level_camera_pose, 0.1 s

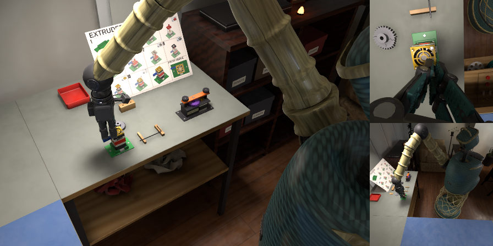R -237 793 790, 0 100 1, 17 1 -99, 6. Base. Camera 895, 2 68 73, 100 -2 0
R441698447500600501517501401006 B500500500

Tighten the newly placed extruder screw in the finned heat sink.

R441699448499600501510501400021
